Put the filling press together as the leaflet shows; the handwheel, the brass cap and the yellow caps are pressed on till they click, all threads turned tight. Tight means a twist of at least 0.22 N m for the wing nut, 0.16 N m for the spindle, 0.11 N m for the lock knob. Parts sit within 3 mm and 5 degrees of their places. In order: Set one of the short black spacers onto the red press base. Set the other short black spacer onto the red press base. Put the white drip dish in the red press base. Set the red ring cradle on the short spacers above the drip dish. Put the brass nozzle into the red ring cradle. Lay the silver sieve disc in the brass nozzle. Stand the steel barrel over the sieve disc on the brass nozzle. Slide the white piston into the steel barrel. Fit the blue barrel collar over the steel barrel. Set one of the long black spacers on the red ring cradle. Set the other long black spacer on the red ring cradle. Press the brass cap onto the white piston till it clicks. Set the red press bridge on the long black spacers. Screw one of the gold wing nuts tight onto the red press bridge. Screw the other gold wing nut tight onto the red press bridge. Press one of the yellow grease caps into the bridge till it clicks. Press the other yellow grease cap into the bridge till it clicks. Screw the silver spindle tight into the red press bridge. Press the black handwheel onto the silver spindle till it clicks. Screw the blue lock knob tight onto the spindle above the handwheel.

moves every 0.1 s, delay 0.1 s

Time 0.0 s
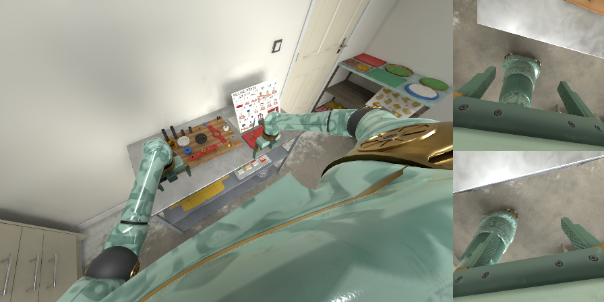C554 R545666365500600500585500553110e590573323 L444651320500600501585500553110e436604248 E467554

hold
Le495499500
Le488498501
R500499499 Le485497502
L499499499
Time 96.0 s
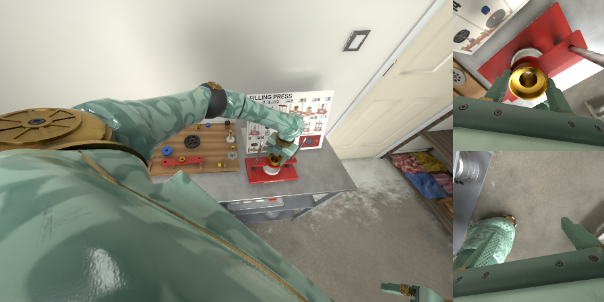C555 R631666222500600500576500435110e605574166 L551651344500600501570500429060e485567339 E540555

L499505499
L499503499
hold
hold
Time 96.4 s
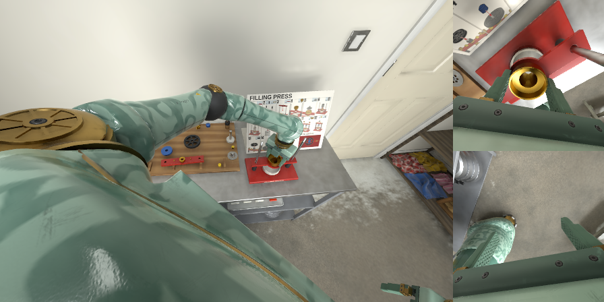C555 R631666222500600500576500435110e606574166 L551652343500600501570500429060e485568338 E540555

L500500500500500501514
hold
hold
L499500500
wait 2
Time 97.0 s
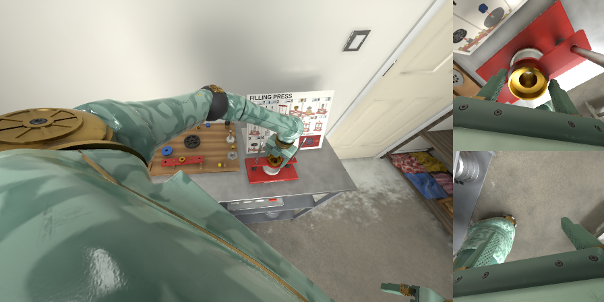C555 R631666222500600500576500435110e606574166 L551652343500600501570501429074e485568338 E540555

hold
L500489500
L499478502
L497469509499500500500
L493467519499500500460
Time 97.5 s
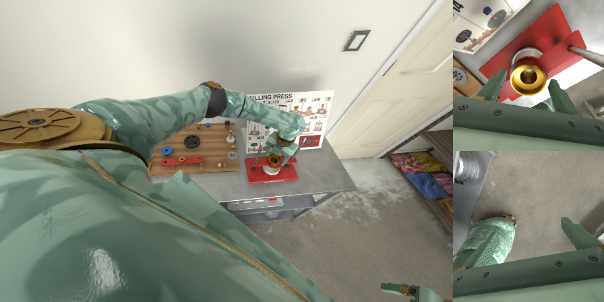C555 R631666222500600500576500435110e606574166 L551644345500600501570501429074e483563341 E540555

L489475533499501500460
L483486542500501501460
L473493539
L463496530500501500500
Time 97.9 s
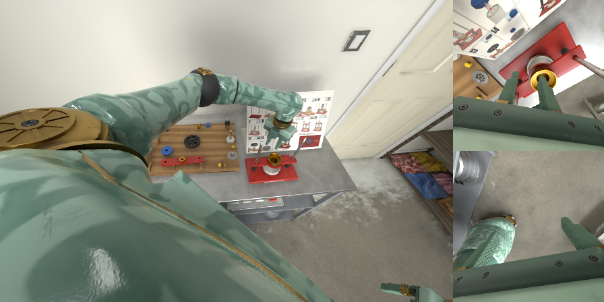C555 R631666222500600500576500435110e605574166 L543637361499600500570501428029e476559345 E540555

L454497516
L450498504e451491513
L449500496
L450505491
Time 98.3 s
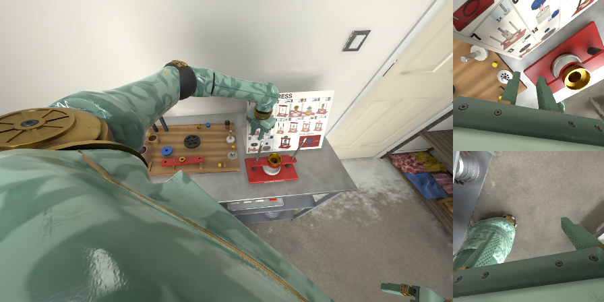C555 R631666222500600500576500435110e606574166 L525635365500600501569501428029e456556350 E540555

L454516491500501500500
L461529492
L475537495
L487540498
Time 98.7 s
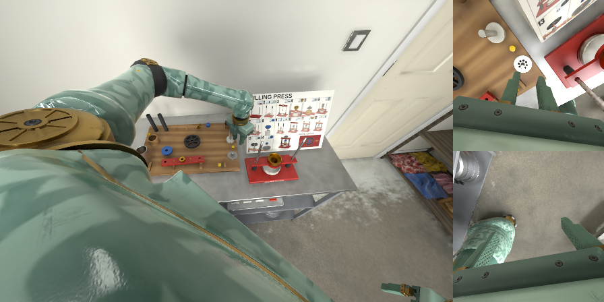C555 R632665222500600500576500435110e606574166 L506647362500600501568500427029e442560349 E540555

L494534499
L498523499
L499511500
L500503500500501500500
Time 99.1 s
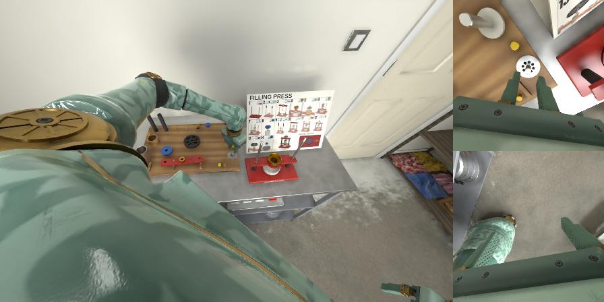C555 R631666222500600500576500435110e606573166 L504658362500600500568501427029e444566348 E540555

hold
hold
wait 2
L500499499
hold
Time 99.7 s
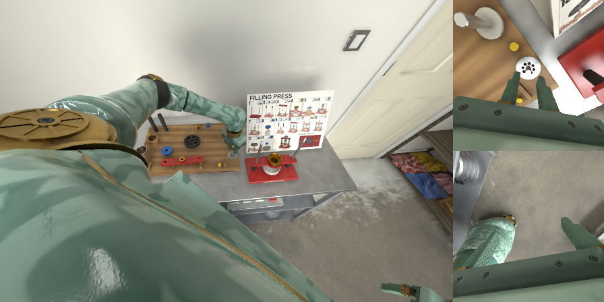C555 R631666222500600500576500435110e606574166 L505658362500600500568500426029e444566348 E540555

hold
hold
L500507501
L499515501
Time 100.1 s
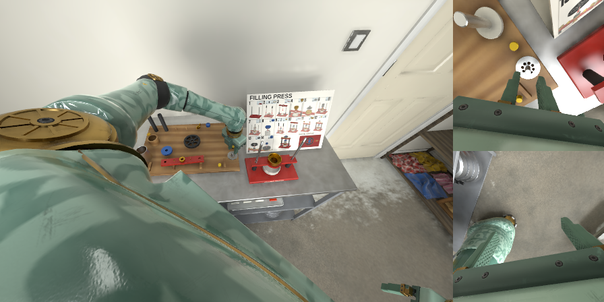C555 R631666222500600500576500435110e606574166 L505659362499600500568500426029e444566348 E540555

L499519501
L500518501500500499500
L500515500
L499510500501500499500
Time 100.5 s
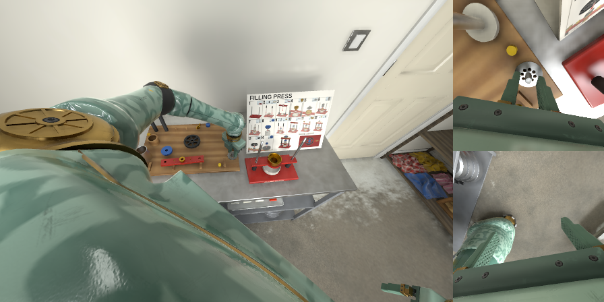C555 R631666222500600500576500435110e606574166 L505667362500600500568500426029e447571346 E540555

L500505500
hold
hold
L500499500500500500470
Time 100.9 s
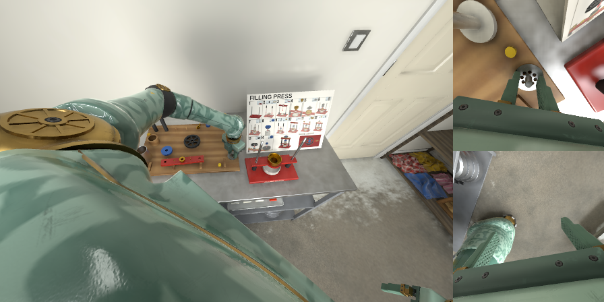C555 R631666222500600499576500435110e606573166 L505668362501600501568500426029e447572345 E540555

hold
hold
hold
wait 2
L499489499500500501500
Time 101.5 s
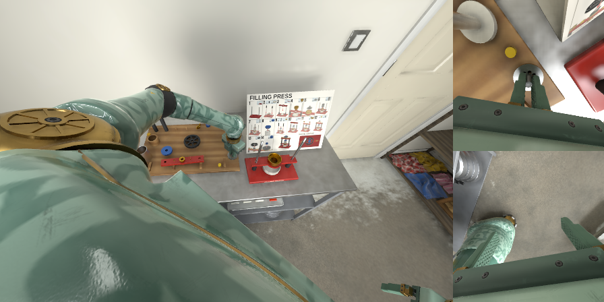C555 R631666222500600499576500435110e606573166 L505668362500600501568500426011e447572345 E540555

L500477499
L503465501
L507458501499499500500e496477508
L517456503e506477508
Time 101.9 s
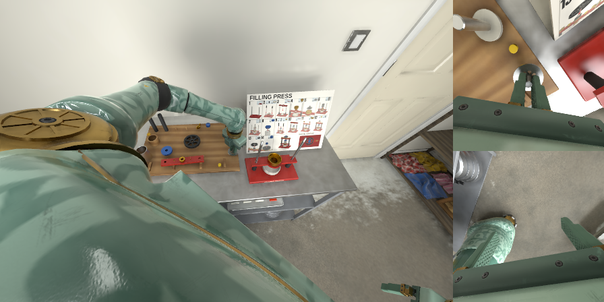C555 R632666222500600500576500435110e606574166 L507652363500600500568500427011e444564348 E540555

L528460504
L539469506
L546478508500499500500
L549485506
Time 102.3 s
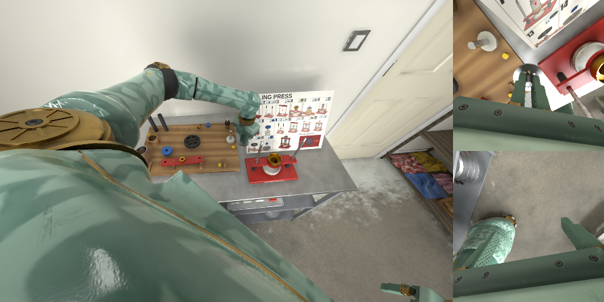C555 R631666222500600499576500435110e606574166 L525640365500600500569500427011e456559350 E540555

L550487503
L548487494
L544486483501499500500
L534486469
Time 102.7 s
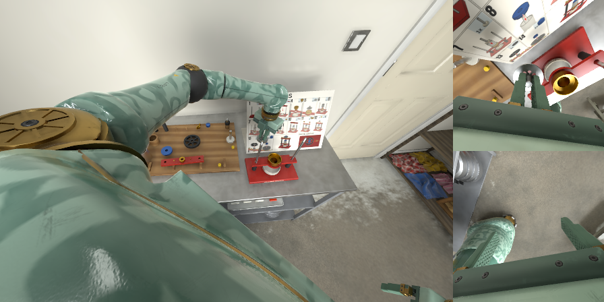C555 R631666222500600499576500435110e605574166 L543635362499600500569501428011e475559345 E540555

L524489459500499500500
L516501459
L511514465
L506520478e509508494
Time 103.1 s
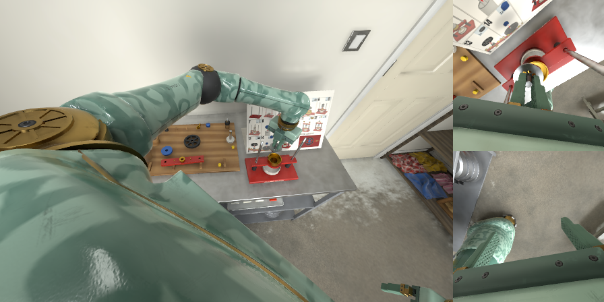C555 R631666222500600499576500435110e606574166 L551636345499600500570501429011e482559343 E540555

L502519492500499499500
L500511498
hold
L500499500
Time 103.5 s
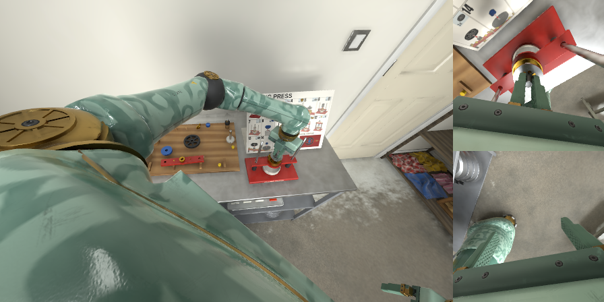C555 R631666222500600500576500435110e606573166 L552641343500600500571500429011e483561342 E540555

hold
L499500500
L499502500
L499503500
L499504500
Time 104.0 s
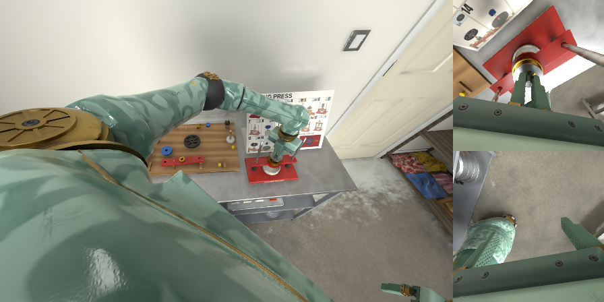C555 R631666222500600499576500435110e606573166 L551642343500600500571500429011e483562341 E540555

L499504500
L499504500
L500504499
L500505499
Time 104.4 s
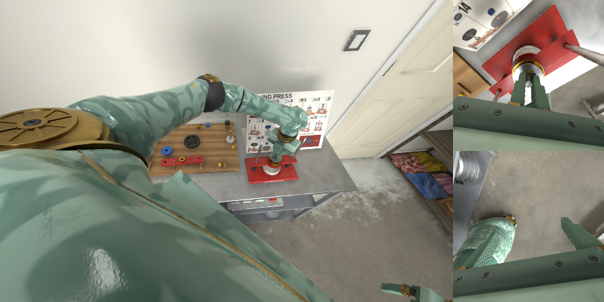C555 R631666222500600500576500435110e606573166 L551644343500600500571500429011e483563341 E540555

L500504500
L500504500
L500504500
L499504500
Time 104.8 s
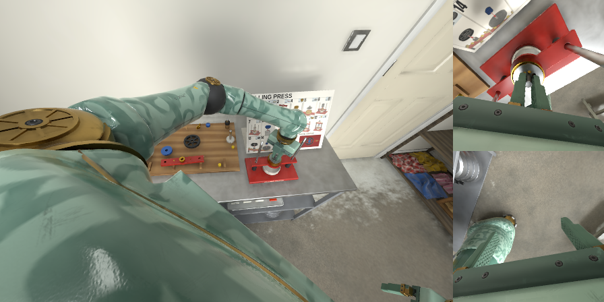C555 R631666222500600500576500435110e606573166 L551646343500600500571500429011e484564340 E540555

L499504500
L499505500
L500504499
L500504499
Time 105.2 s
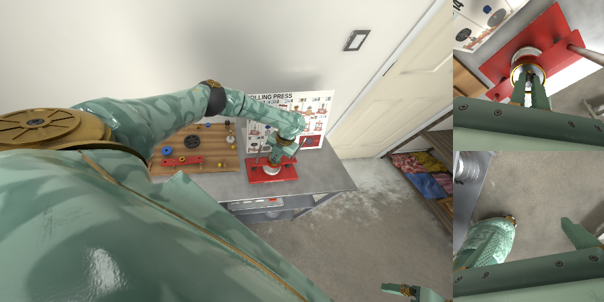C555 R631666222500600499576500435110e606573166 L551649343500600500571500429011e484566339 E540555

L500504500
hold
hold
L500501500500500500510
hold
